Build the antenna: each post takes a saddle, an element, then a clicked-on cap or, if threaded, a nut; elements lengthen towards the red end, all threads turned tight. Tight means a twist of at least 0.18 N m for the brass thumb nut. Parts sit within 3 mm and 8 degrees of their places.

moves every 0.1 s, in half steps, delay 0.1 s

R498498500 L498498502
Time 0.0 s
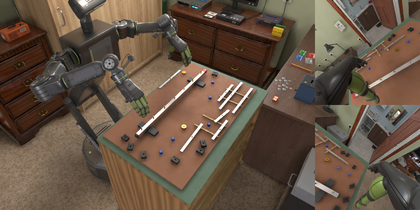C543 R475689448499600501580501439096t515488623i521606624m504606625r487607622l472604602e382660449 L525697546500600501421499561096t515512623i521394624m504394625r487393622l472396602e517686627

B500501497
B500502489
L498498500 B500504477
B501507465
B501509455
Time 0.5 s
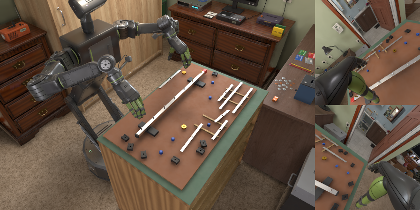C543 R467689445499600501575501434096t515488623i521606624m504606625r487607622l472604602e375660451 L524697539500600501425499566096t515512623i521394624m504394625r487393622l472396602e522686620

B501510447
B501511440
B502513432
B502514428
B502515425
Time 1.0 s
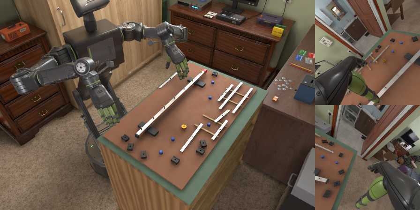C543 R439689436500600501558501418096t515488623i521606624m504606625r487607622l472604602e352660465 L517697515500600501443499582096t515512623i521394624m504394625r487393622l472396602e534686594

B501515423
B502514424
B502514426
R498498502 B502513431
B501512436
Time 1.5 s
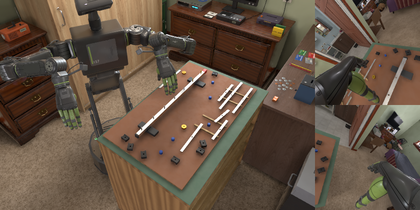C543 R405689436500600501532501405096t515488623i521606624m504606625r487607622l472604602e328660488 L501697489500600501468499595096t515512623i521394624m504394625r487393622l472396602e540686560

B501511443
B501510452
B501508461
B500505471
B500503483
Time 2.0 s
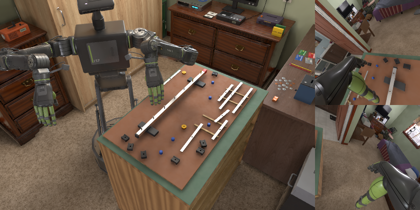C543 R384689440500600501515501401096t515488623i521606624m504606625r487607622l472604602e318660505 L489697476500600501485499599096t515512623i521394624m504394625r487393622l472396602e538686539

hold
hold
B500500500
hold
Li501500500r500511501l500502501
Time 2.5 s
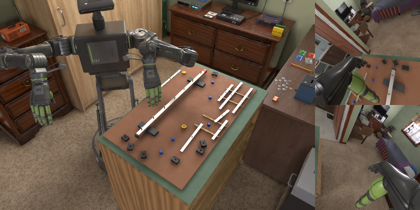C543 R383689441500600501514501401096t515488623i521606624m504606625r487607622l472604602e317660506 L487697475500600501486499599096t515512623i521394624m504394625r487393622l472396602e538686538

Li502500500m501500500r500542494l502524507
Li502500500m502500500r502563467l506554496
Lr503550448l507560468
Ll505538455
Ll501511465
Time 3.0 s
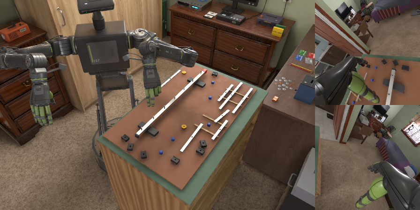C543 R383689441500600501514501401096t515488623i521606624m504606625r487607622l472604602e317660506 L487697475500600501486499599096t515512623i523394624m506394625r490460575l479462576e538686538

Ll500500486
Lt500499500i500501500m500501500r500499495l500499494
L506502499500498500500t500488501i500515501m500512500
L513510494500496500500
L530524484500490500500t500486501i501513500m500512500
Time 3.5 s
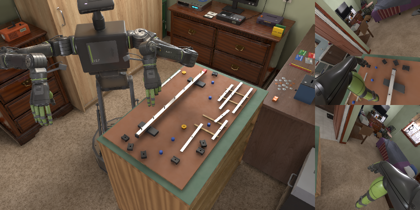C543 R383689441500600501514501401096t515488623i521606624m504606625r487607622l472604602e317660506 L489698474500600501485499599082t515503624i523407625m506403625r490460566l478461560e539686538

L548536475500484500500t500488500i501510500m500512500
L565548464500478500500t500494500i500505500m500511500
L574560458498474500500t500495500i500504500m500505500
L579564455498472500500t500495500i500503500
L579564455500472498500t501483499i499509500m500506499r500500498l501499498
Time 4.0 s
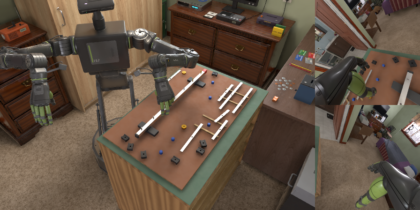C543 R383689441500600501514501401096t515488623i521606624m504606625r487607622l472604602e317660506 L507713464500600501464499593060t515491624i524417625m506415625r490460566l479461560e541692543

L579564455500472498500t500494500i500504500m500504500r500500499l500499499
L579564455498472498500t500503500i500498500m501500500r500500501
L579562455498472498500r500500501l500500501
L579564453498472500500m500498500
L577564453498472500500e481514475
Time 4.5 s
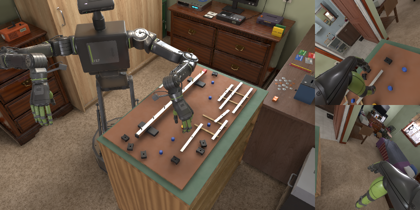C543 R383689441500600501514501401096t515488623i521606624m504606625r487607622l472604602e317660506 L529731451500600501441499581057t515489624i524418625m507417625r490460566l479461559e539698542

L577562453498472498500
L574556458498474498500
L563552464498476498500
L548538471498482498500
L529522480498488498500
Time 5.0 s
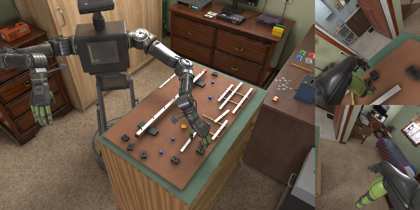C543 R383689441500600501514501401096t515488623i521606624m504606625r487607622l472604602e317660506 L548747440500600501424499565057t515489624i524417625m506417625r490460566l479461559e532701533

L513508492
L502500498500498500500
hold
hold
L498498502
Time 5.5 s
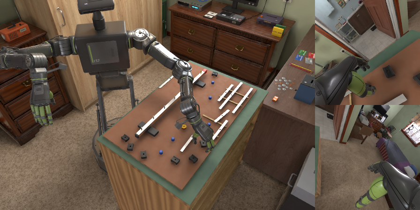C543 R383689441500600501514501401096t515488623i521606624m504606625r487607622l472604602e317660506 L550748438500600501422500563057t515489624i524417625m506417625r490460566l479461559e530701531

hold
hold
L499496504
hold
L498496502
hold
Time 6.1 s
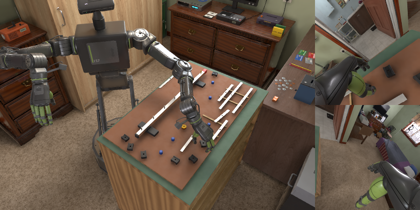C543 R383689441500600501514501401096t515488623i521606624m504606625r487607622l472604602e317660506 L550748439500600500422500563057t515489624i524417625m506417625r490460566l479461559e530701531

hold
L493496497
L486496488500504498500
L476496478500508498500
L468496467498512500500
L465496464498512500500
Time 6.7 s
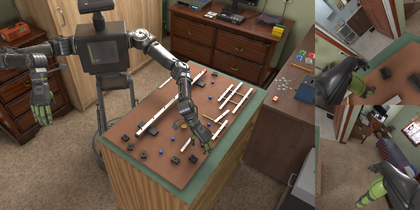C543 R383689441500600501514501401096t515488623i521606624m504606625r487607622l472604602e317660506 L547748435501600500425500566057t515489624i524417625m506417625r490460566l479461559e528701529

L465496466500510500500
L473496474500508500500
L483496485498506500500
hold
hold
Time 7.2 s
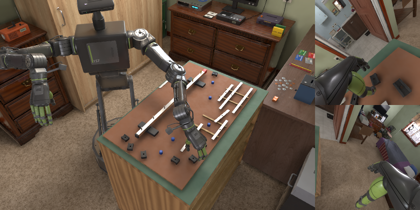C543 R383689441500600501514501401096t515488623i521606624m504606625r487607622l472604602e317660506 L540748427500600500431500572057t515489624i524417625m506417625r490460566l479461559e521700522

hold
hold
L498512502t500494500i500505500m500505500
L498526502
L498532502i500505500m500505500
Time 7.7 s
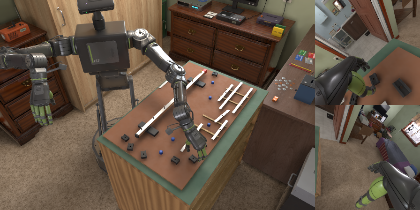C543 R383689441500600501514501401096t515488623i521606624m504606625r487607622l472604602e317660506 L540751427500600499431501572049t515485624i524421625m506421625r490460566l479461559e521702522

L500532502t500496500i500505500m500505500
L500524502500500498500t500496500i500505500m500505500
L501514504i500505500m500505500
L499508504t500496500i500505500m500505500
L498504502t500496500i500505500m500505500
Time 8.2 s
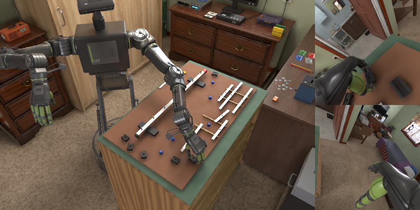C543 R383689441500600501514501401096t515488623i521606624m504606625r487607622l472604602e317660506 L540757427501600499431501572037t515480624i524428625m506428625r490460566l479461559e519704522

L498500502t500496500i500505500m500505500
L498498502500498500500t499500500i500501500m501500500
L498496502t500492499i500503499m500503499r500500499l500500499
L499494504500502500500t501484496i499507498m500506497r500500497l500500497
L499490504t502479495i499510498m499509497l501500497
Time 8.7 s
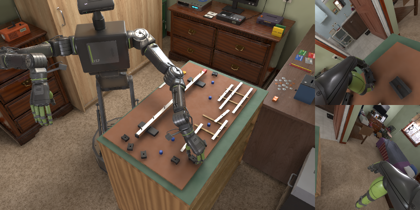C543 R383689441500600501514501401096t515488623i521606624m504606625r487607622l472604602e317660506 L540757427501600500431501572032t515478624i524431625m506430625r490460565l478461558e519704522

L495484505i499510498r500500497
L480472514500498500500t502480495i499511497m500510497r500500497l501499498e514490508
L460464528r500500497l500500498
L435464542500496500500r500500497l500500498
L411466557500494500500r500500497l500500498
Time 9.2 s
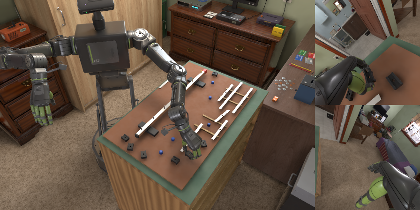C543 R383689441500600501514501401096t515488623i521606624m504606625r487607622l472604602e317660506 L531750432501600499430501571031t515477624i524432625m507431625r490460560l479460555e525704527

L398468565500494502500
L394468566502492502500r500499498l500499498
L393470568502492502500e496506499
L388470567502494500500e488502490
L391470569502494500500r499499498l500499499e478504482
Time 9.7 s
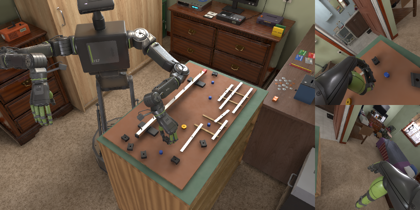C543 R383689441500600501514501401096t515488623i521606624m504606625r487607622l472604602e317660506 L502742450501600499425501566031t515477624i524432625m507431625r491459558l479459552e527706529

L392470566502492502500e471506475
L398474563502494502500e468498469
L409474557500494502500t503479494r500498499e470484467
L434478541e478466469
L460486526502498500500e485464476
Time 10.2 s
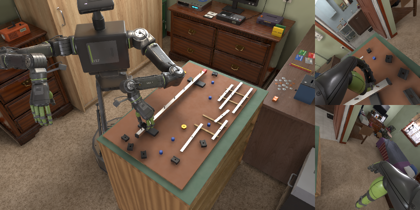C543 R382689441500600501514501401096t515488623i521606624m504606625r487607622l472604602e317660506 L478736465501600499422501562031t516477624i524431625m507431625r490457556l478458551e520703522

L480494514e494476487
Le497490494
L500498502
hold
hold
hold
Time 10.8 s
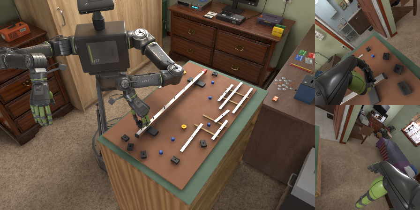C543 R383689441500600501514501401096t515488623i521606624m504606625r487607622l472604602e317660506 L475735466501600500421501562031t516477624i524431625m507431625r490457556l478458551e519700521

L500504502
L503510504e504492501
L503520504e509486502
L503526504e506486501
L501530504e504486499
L500528502e504488499
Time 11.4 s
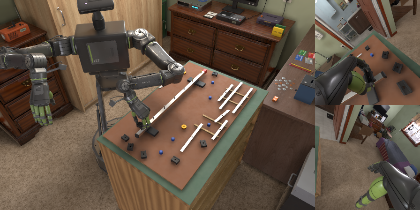C543 R383689441500600501514501401096t515488623i521606624m504606625r487607622l472604602e317660506 L475741467501600500421500562031t516477624i524431625m507431625r490457556l478458551e521697521

L502528502e502492500
L502528502e500498500
L503528504
L502522502
L502508502t503484496i497515496
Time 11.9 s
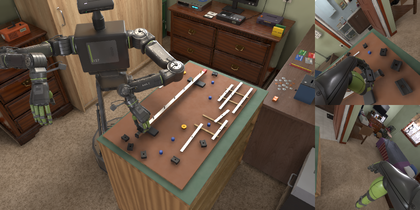C543 R382689441500600501514501401096t515488623i521606624m504606625r487607622l472604602e317660506 L475747467500600500421500562024t515473623i525429626m506439622r490457556l478458551e521696521

hold
hold
L501502504
Lt503489498i499513498
L501502504500498500500t501496499i500504499
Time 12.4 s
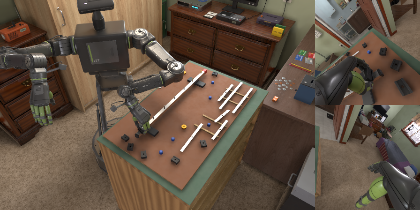C543 R382689441500600501514501401096t515488623i521606624m504606625r487607622l472604602e317660506 L475748467500600500421500562024t514473623i524428626m506440622r490457556l478458551e521696521

L501500504t500501500i500499500m500499500
L502492502t500503500i499497500m500496500
L506482497500502500500t500505500i499495500m500494500
L518468487t500515500i499487499m500482502r500502504l501502502
L531460472t501513501i500491500m500482503l501503503
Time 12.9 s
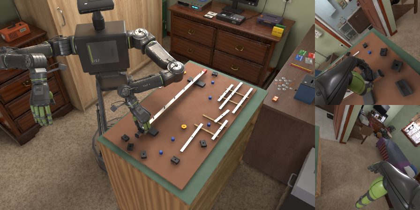C543 R383689441500600501514501401096t515488623i521606624m504606625r487607622l472604602e317660506 L476745466500600500421500562034t514478623i524423626m506435622r490457556l478458551e522695521

L552466452t501510501i500496500r500502507l500502505
L571480434t501503500m500494501r500500504
L588502423r500500502l500500503e507488503
L592516414t499498500m500498500r500500502e500492498
L590522414t499498500l501500502
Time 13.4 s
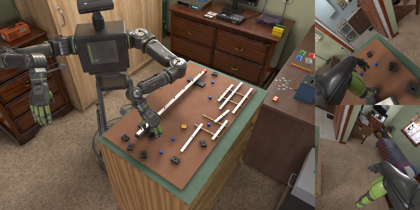C543 R382689441500600501514501401096t515488623i521606624m504606625r487607622l472604602e317660506 L494741449500600501421500561059t516492624i524417626m506418625r490459563l478461557e524690522

L586524417r500500502
L580522424r500500502l500500502
L566518437
L547512457r500501501l500500501
L530506474
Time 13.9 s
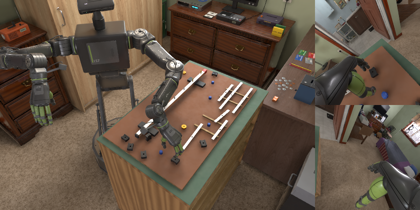C543 R383689441500600501514501401096t515488623i521606624m504606625r487607622l472604602e317660506 L515747428500600501421499561058t515490624i524417626m506417625r490459566l478461559e517692517

L514502489
hold
hold
L498512502t500494500i500505499m500505500
L500528502i500505499
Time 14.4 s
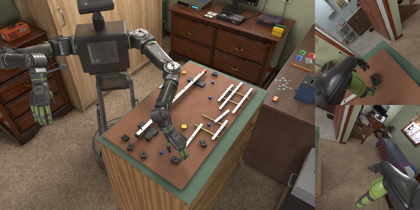C543 R383689441500600501514501401096t515488623i521606624m504606625r487607622l472604602e317660506 L518748426500600500421500562058t515490624i524417626m506417625r490460566l478461560e516693516

L500534502i500505500m500505500
L498530502t500496500i500504500m500505500
L498522502t500496500i500504500m500505500
L500516502t500496500i500504500m500504500
L500508502t500497500i500504500m500504500
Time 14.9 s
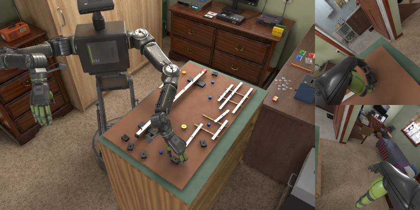C543 R383689441500600501514501401096t515488623i521606624m504606625r487607622l472604602e317660506 L518756425500600500421500562042t515482624i523425625m506426625r490460566l478461560e514697516

L498504502t500496500i500504500m500504500
L499500504500498500500i500504500m500504500
Lt500496500i500504500m500504500
L500496502t500501500i500504500m500499500
L500494502500502500500t500497500i500501500m500501500
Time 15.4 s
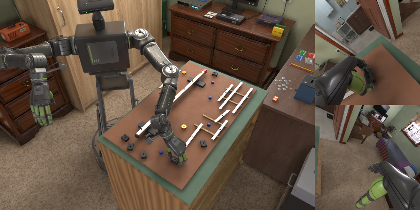C543 R383689441500600501514501401096t515488623i521606624m504606625r487607622l472604602e317660506 L518758426500600500421500561034t515479624i524430625m506430625r490460566l478461560e513697516

L500488502t501489498i500503499m500505498r500499498l500499498
L499482506t502480495i499506498m500509497r500500497l501500497e504484499
L493474518t502480495i499508498m500509497r500500497l501499497e516484507
L486466535t501481495i499510498m499510497r500500497l501499497e532486519
L476464559r500500497
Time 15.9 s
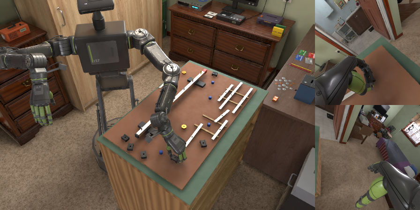C543 R383689441500600501514501401096t515488623i521606624m504606625r487607622l472604602e317660506 L517753428501600500421500562031t515476624i524430625m507431625r490460563l479460557e518694518

L466464581r500500497l500500498
L459466597m500510497r500500497l500500498
L456470604
L454470606r500499497l500499498e537490538
L452470606e533486535
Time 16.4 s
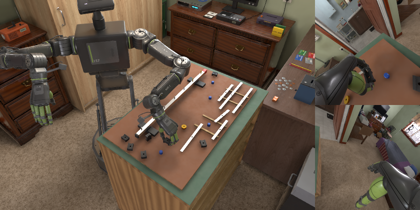C543 R383689441500600501514501401096t515488623i521606624m504606625r487607622l472604602e317660506 L506745452501600499421501562031t515477624i524431625m506431625r490460559l479460553e532692531

L452470604e525486528
L454472606r499499499l500499499
L457474599
L461478588
L471482564r500498499e505486503
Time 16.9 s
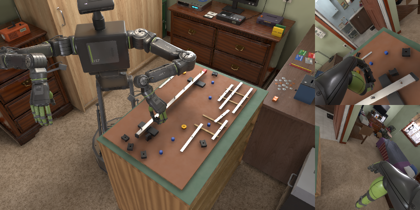C543 R383689441500600501514501401096t515488623i521606624m504606625r487607622l472604602e317660506 L494737479501600499421501562031t515477624i524431625m506431625r490458556l478458551e538690537

L481488540e502476498
L491492520e497484496
Le498496498
hold
hold
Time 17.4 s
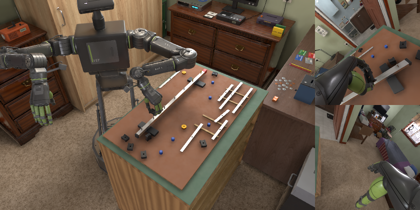C543 R383689441500600501514501401096t515488623i521606624m504606625r487607622l472604602e317660506 L491735487500600500421500562031t515477624i524431625m506431625r490457556l478458551e538687537

L498506502
L498514502
L500522502
L500528502
L500532502
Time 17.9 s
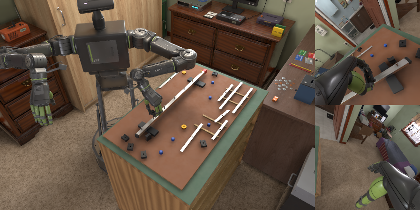C543 R383689441500600501514501401096t515488623i521606624m504606625r487607622l472604602e317660506 L491739487500600501421500562031t515477624i524431625m506431625r490457556l478458551e538689538

L500530502
L500528502
L498524502
L498516502
L500510500
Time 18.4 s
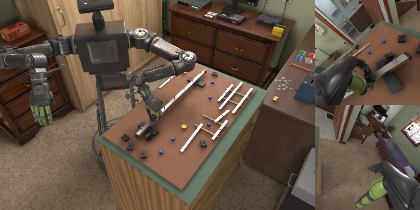C543 R383689441500600501514501401096t515488623i521606624m504606625r487607622l472604602e317660506 L491747487500600501421500562031t515477624i524431625m506431625r490457556l478458551e537693538

hold
hold
Lt501485497i499507499m500507498
L500498502t500495499i500502499m500503499
L500492502t500501500i500499500m500499500
L502482502t500503500i500497500m500497500e502484498
